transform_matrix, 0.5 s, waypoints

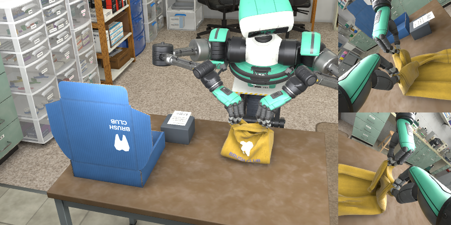R 590 -55 156, 6 13 -99, 39 91 14, 0, tips 15 46 121, 16 59 125, 4 56 125, -13 52 122, -28 54 109. L 588 57 155, 7 -12 -99, -40 91 -13, 0, tips 17 -45 122, 23 -56 127, 7 -54 126, -13 -47 121, -27 -49 109. Base. Camera 1891 115 926, -83 -27 -49, -28 96 -5
right matrix: -0.918 0.393 0.055 0.590 0.397 0.908 0.132 -0.055 0.002 0.143 -0.990 0.156; gripper: 0.000; thumb: 0.015 0.046 0.121; index: 0.016 0.059 0.125; middle: 0.004 0.056 0.125; ring: -0.013 0.052 0.122; little: -0.028 0.054 0.109
left matrix: -0.915 -0.399 0.066 0.588 -0.404 0.907 -0.117 0.057 -0.013 -0.134 -0.991 0.155; gripper: 0.000; thumb: 0.017 -0.045 0.122; index: 0.023 -0.056 0.127; middle: 0.007 -0.054 0.126; ring: -0.013 -0.047 0.121; little: -0.027 -0.049 0.109
base: 0.000 0.000 0.000

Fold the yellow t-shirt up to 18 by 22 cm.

right matrix: -0.915 0.402 0.047 0.596 0.404 0.905 0.133 -0.056 0.011 0.141 -0.990 0.151; thumb: 0.020 0.075 0.104; index: 0.020 0.037 0.116; middle: 0.005 0.046 0.120; little: -0.028 0.055 0.109
left matrix: -0.912 -0.407 0.056 0.594 -0.411 0.904 -0.116 0.057 -0.004 -0.129 -0.992 0.150; thumb: 0.020 -0.076 0.104; index: 0.018 -0.029 0.115; middle: 0.005 -0.040 0.119; ring: -0.013 -0.048 0.122; little: -0.028 -0.050 0.110
base: -0.003 0.000 0.000
